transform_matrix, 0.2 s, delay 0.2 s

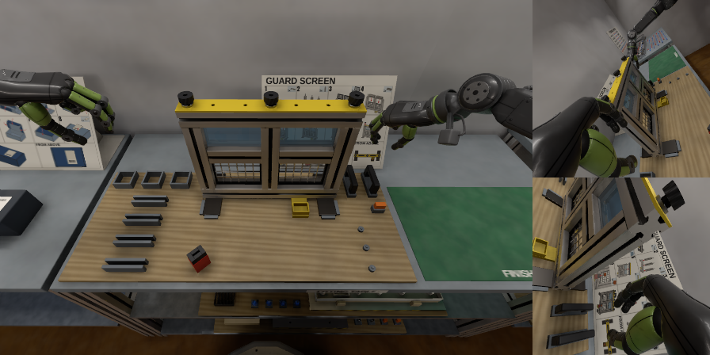R 590 -312 210, 22 -7 -97, 57 82 7, 32, tips 15 23 125, 24 70 126, 6 70 125, -10 40 66, -22 39 60. L 465 321 342, 12 -32 -94, -32 88 -34, 43, tips 15 -18 125, 24 -76 125, 6 -75 125, -10 -41 66, -22 -39 60. Base. Head 0 49. Camera 101 0 627, 66 0 -75, 0 -100 0
right matrix: -0.794 0.568 0.217 0.590 0.568 0.820 -0.072 -0.312 -0.219 0.067 -0.973 0.210; gripper: 0.032; thumb: 0.015 0.023 0.125; index: 0.024 0.070 0.126; middle: 0.006 0.070 0.125; ring: -0.010 0.040 0.066; little: -0.022 0.039 0.060
left matrix: -0.940 -0.319 0.121 0.465 -0.341 0.884 -0.319 0.321 -0.006 -0.341 -0.940 0.342; gripper: 0.043; thumb: 0.015 -0.018 0.125; index: 0.024 -0.076 0.125; middle: 0.006 -0.075 0.125; ring: -0.010 -0.041 0.066; little: -0.022 -0.039 0.060
base: 0.000 0.000 0.000
head: 0.000 0.849

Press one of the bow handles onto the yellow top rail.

right matrix: -0.918 0.299 0.262 0.597 0.298 0.954 -0.045 -0.323 -0.263 0.037 -0.964 0.161; ring: -0.010 0.041 0.065; little: -0.021 0.039 0.059
left matrix: -0.940 -0.319 0.121 0.465 -0.341 0.884 -0.320 0.322 -0.005 -0.342 -0.940 0.342; ring: -0.010 -0.041 0.065; little: -0.021 -0.039 0.059
base: 0.000 0.000 -0.001
